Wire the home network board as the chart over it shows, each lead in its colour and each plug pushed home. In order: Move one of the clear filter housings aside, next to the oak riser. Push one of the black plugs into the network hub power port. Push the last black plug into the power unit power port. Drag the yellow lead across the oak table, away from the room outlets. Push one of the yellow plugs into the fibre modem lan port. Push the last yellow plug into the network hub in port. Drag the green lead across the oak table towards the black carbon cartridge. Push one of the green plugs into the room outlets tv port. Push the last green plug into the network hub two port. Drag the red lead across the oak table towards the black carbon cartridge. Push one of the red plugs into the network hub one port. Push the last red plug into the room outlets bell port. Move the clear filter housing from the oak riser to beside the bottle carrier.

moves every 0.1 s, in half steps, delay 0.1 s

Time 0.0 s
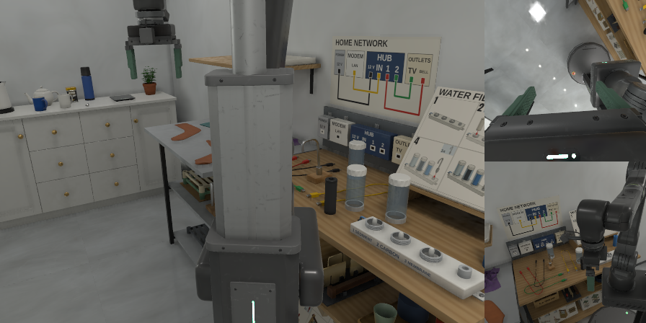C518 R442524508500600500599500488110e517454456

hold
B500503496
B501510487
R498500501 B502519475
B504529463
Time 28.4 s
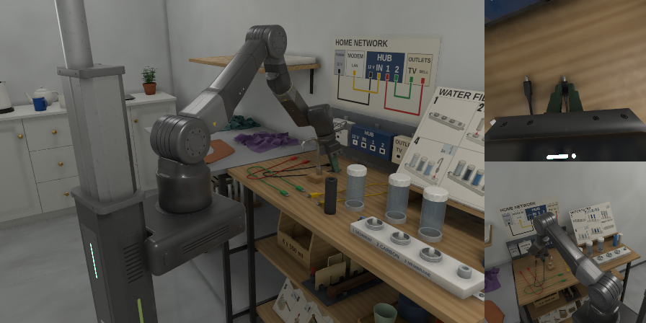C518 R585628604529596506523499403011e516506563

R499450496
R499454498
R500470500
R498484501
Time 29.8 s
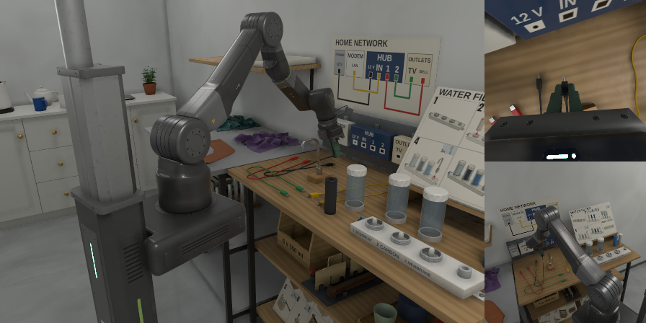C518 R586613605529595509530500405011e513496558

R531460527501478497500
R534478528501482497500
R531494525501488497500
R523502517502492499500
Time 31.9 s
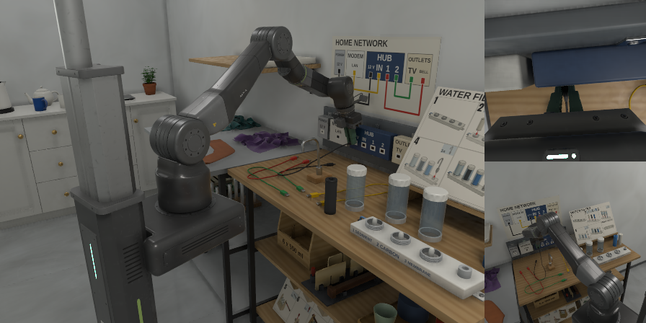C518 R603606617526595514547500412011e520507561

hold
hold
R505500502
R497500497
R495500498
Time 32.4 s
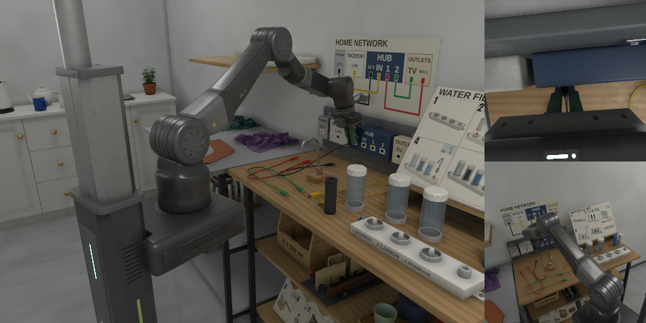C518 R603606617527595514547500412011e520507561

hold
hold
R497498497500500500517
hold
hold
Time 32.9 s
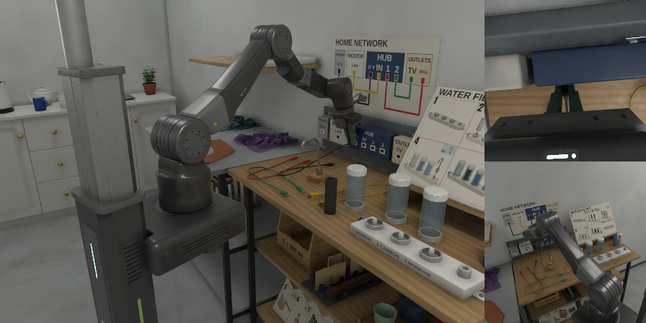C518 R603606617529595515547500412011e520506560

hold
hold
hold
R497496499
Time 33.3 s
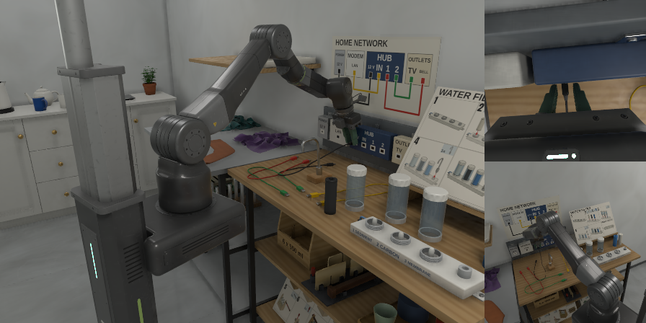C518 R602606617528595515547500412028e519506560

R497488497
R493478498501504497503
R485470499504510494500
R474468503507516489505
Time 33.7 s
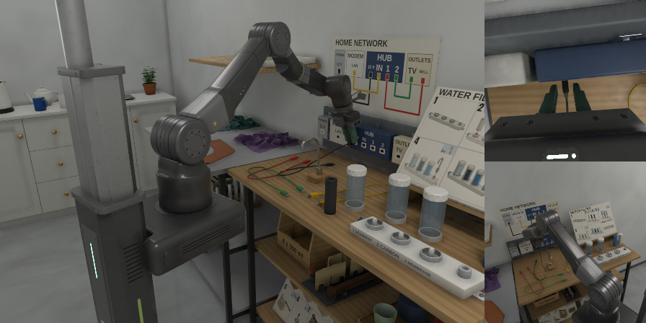C518 R601603617530594515545500411028e518504560

R463470505506526483500
R456478508506534476503
R449490513505540474500
R449502513506538476500
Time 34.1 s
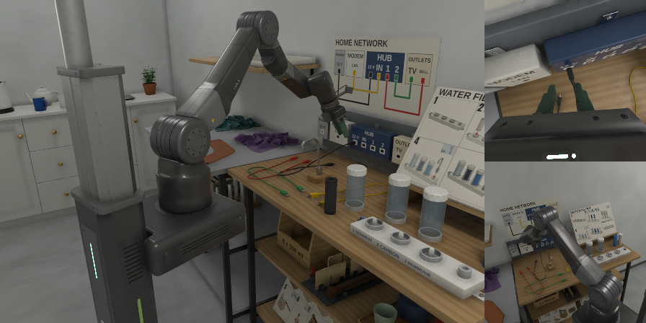C518 R593597618546588511525499403034e510496560

R455506511505530479500
R466506506503520484500
R476506505501512491500
R487506500
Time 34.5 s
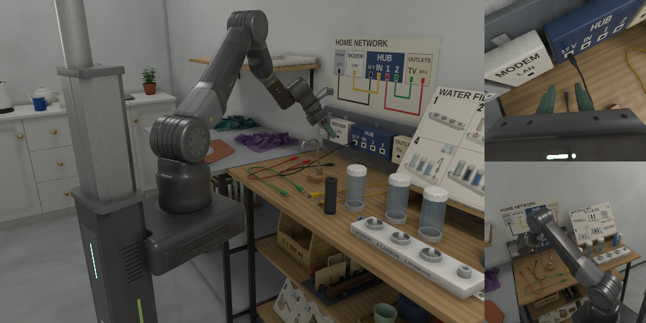C518 R584599621559580503506500400034e503495564

hold
R499498498502500499500
hold
hold
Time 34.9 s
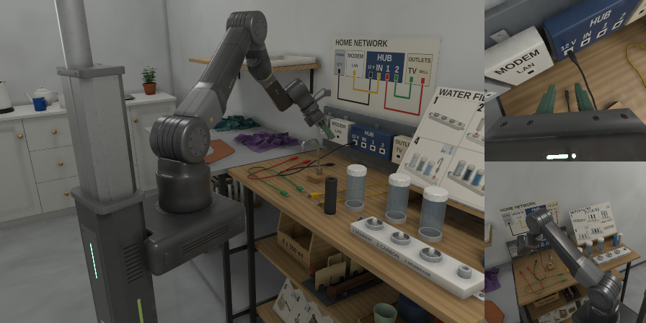C518 R583599621560580503504500400034e502495565

R499502503499498509500
R496508508499494520500
R496526512498492524500
R494544513496492525500
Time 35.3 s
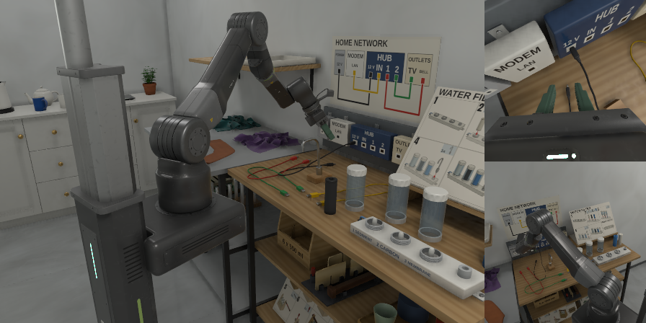C518 R583601622552585504507500400034e502496565

R496564508498496518500
R498576501
R499576492
R500568487
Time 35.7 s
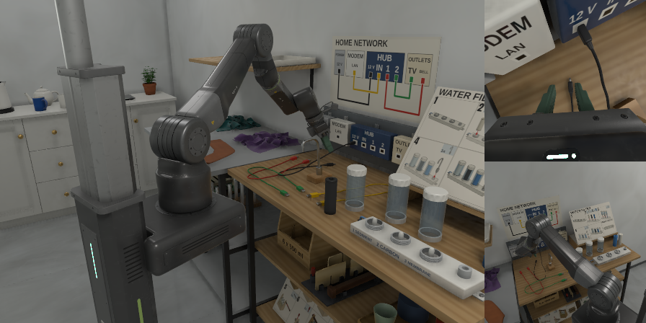C518 R582616624543590504510500400034e506505570

R500554483
R501540485
R500524489
R499512496
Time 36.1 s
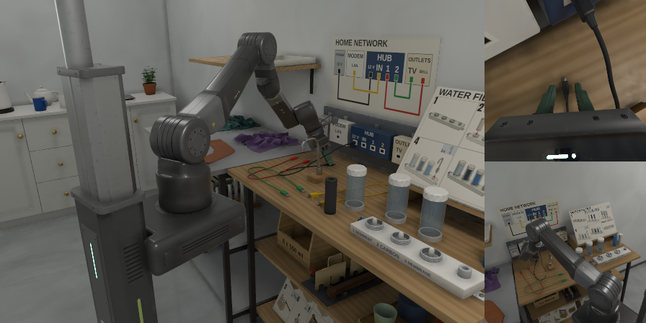C518 R583628621543590504510500400034e510511572

R499504498
hold
R499500498500498500466
hold
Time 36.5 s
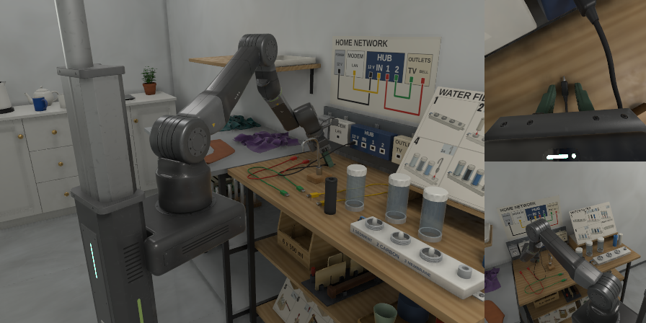C518 R583629621543590504510500400034e510512572

hold
hold
hold
hold
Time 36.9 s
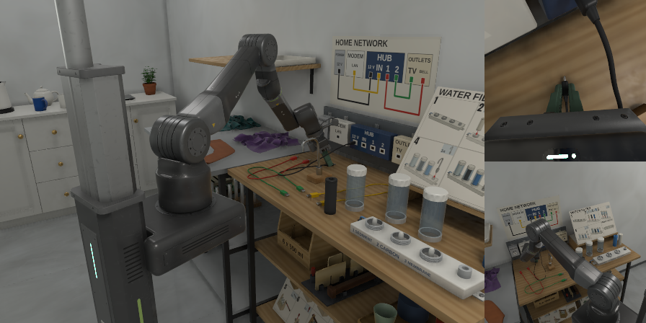C518 R583629621543590504511500401011e510512572

R499496498
R499488498
R497478499
R497464499
R499452498
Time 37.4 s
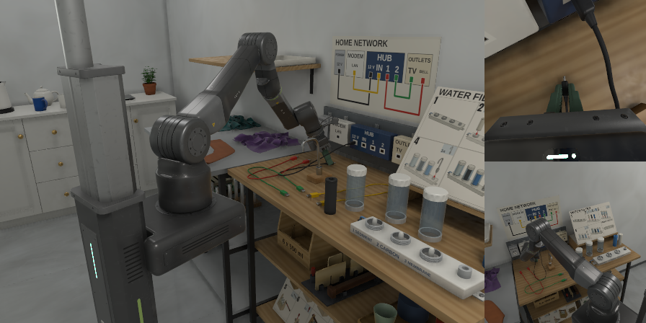C518 R582627621543590504511500401011e510511572

R499454498
R499468498
R499484498
hold
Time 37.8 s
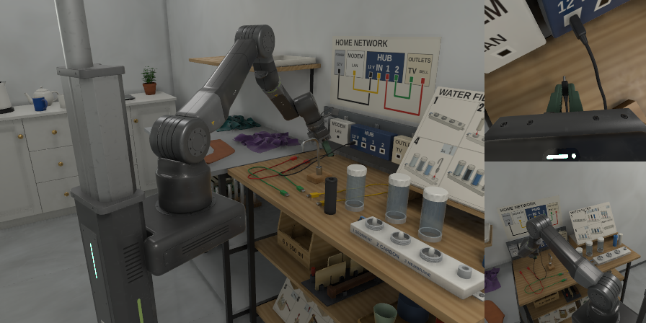C518 R582618621543590504511500401011e508505569

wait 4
R501498497
hold
hold
hold
R499486498500498500500
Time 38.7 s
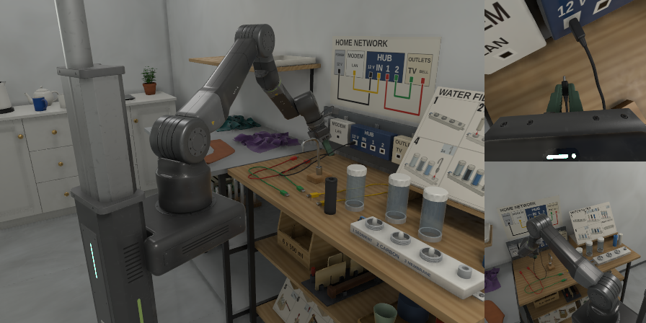C518 R583618621543590504511500401011e508505569

R499472498500496500500
R498450501500490500500
R496436506500484500500
R488430519502480499500
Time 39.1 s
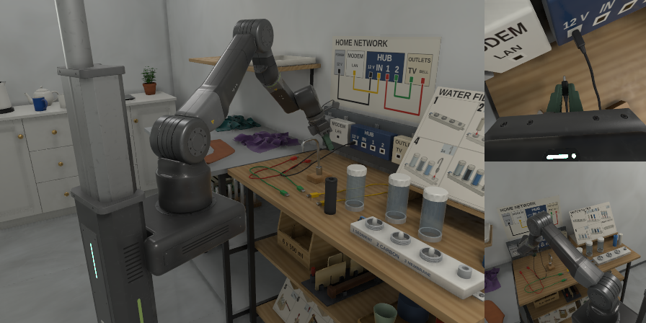C518 R583610621543590507516500401011e506501567

R479434536501478497500
R469452559499476498500
R459472577500476500500
R458490586500478500500
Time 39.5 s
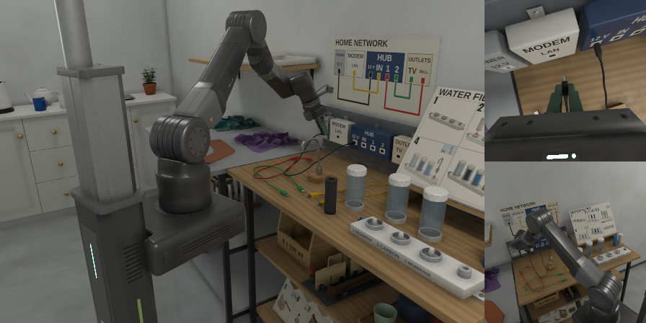C518 R577598631542590514533500406011e501495565

R462500587502480499500
R476512577502484499500
R488522566502490499500
R501528549502494499500
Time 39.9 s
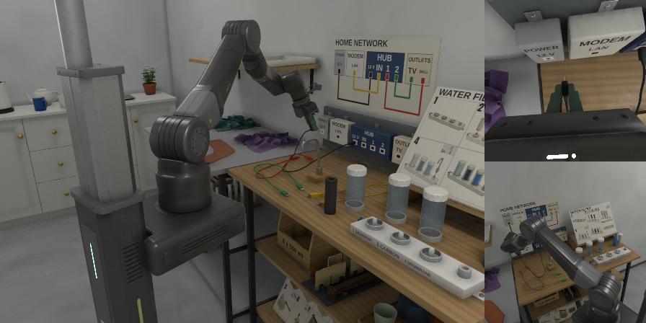C518 R570599650540589520545500411011e497502573

R509528535
R510520520
R506512511
R503502503
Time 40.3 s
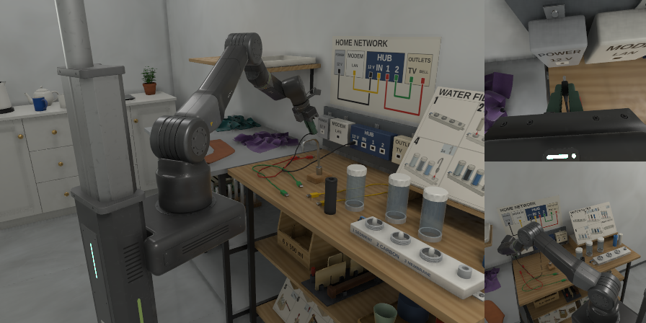C518 R572605657540589521547500412011e499511578

hold
hold
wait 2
R504498500
R512498504
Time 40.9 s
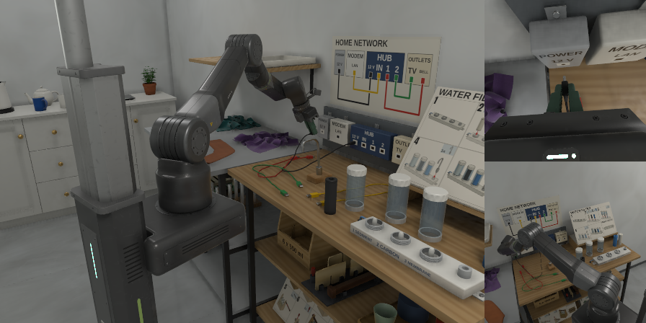C518 R572605658540589521547500412011e499512579

R520498508
R522498509500498500500
R521498509
R521498509500500500500
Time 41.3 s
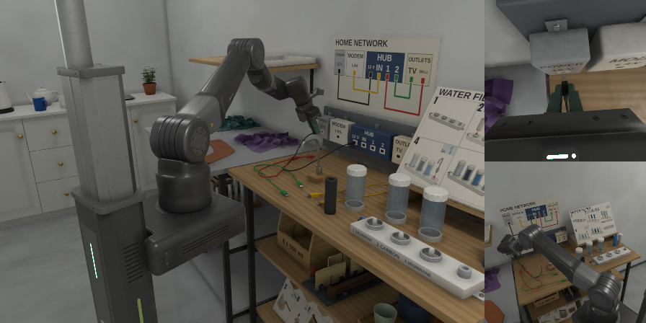C518 R576606659540589521548500412011e501516580

R522498509
R523498511501500497500
hold
R515500507504500494500
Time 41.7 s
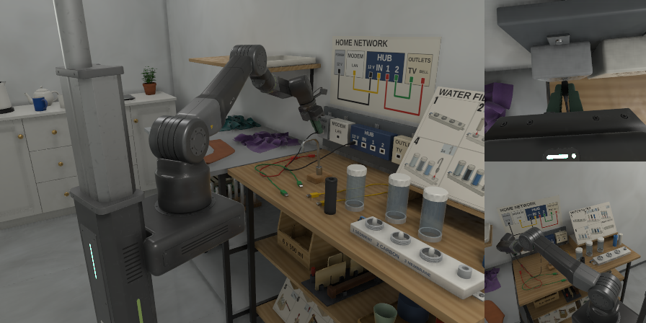C518 R579605661539590520547499412011e503521581

hold
hold
R507500502
R499500496
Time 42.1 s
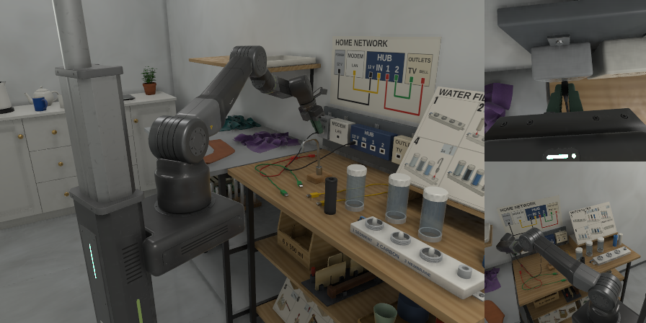C518 R579605661539590520548499412011e503522581

R497498497
R499498496
R499498496
hold
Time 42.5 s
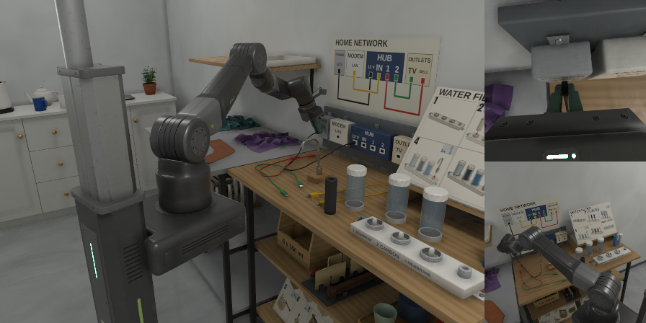C518 R579606661541589522548500412011e502519581

hold
hold
R499498496500500500517
hold
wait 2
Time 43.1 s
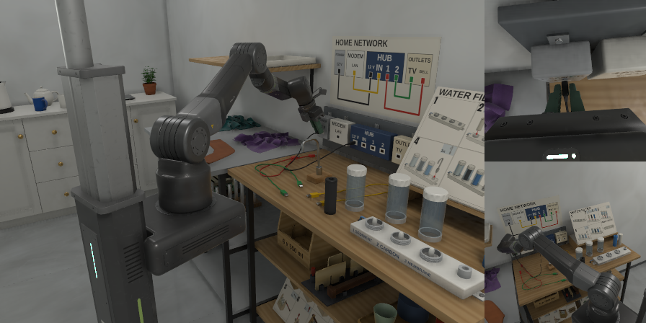C518 R579606661541589522548500412025e502519581

hold
hold
R499494496
R498486494
R500478487501502502500
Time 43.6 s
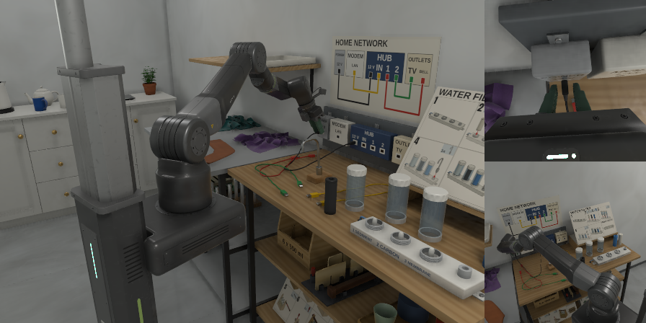C518 R578605661541589522548500412028e502518581

R504474475499504503500
R510472458499508503500
R517474438498514505500
R526480420496518508500
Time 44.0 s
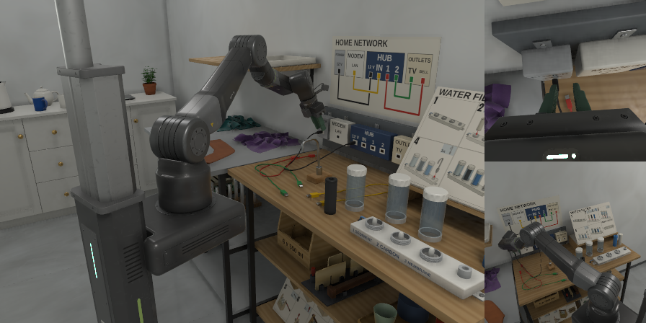C518 R580600654540590519543500410028e502513578

R531490407495520510500
R535496399496522512497
R537498399498522511500
R537498399497524510500
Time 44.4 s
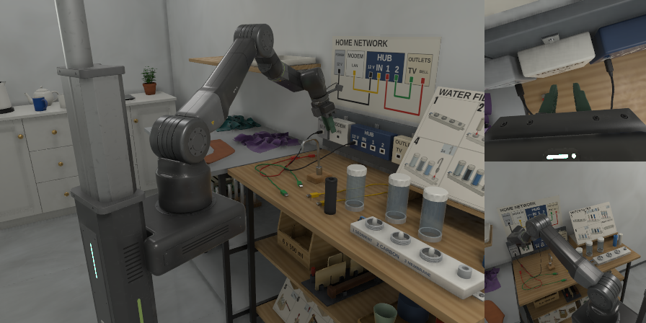C518 R587598634535593511529500404028e507505570

R535498399498524511500
R533498400498522511500
R535498399498522511500
R535498399498522511500
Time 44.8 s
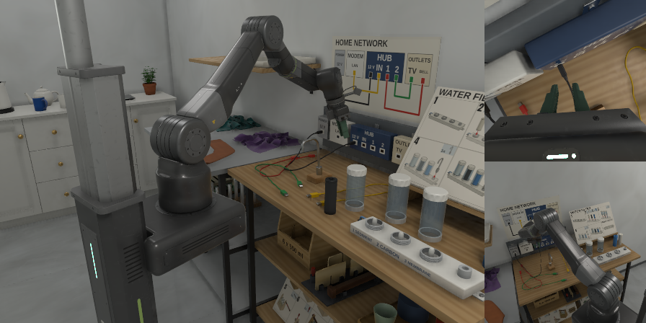C518 R595598612528596504511501401025e513499560

R536498401498522511500
R534498402500522511497
R534498402500524511500
R533502405500522511500
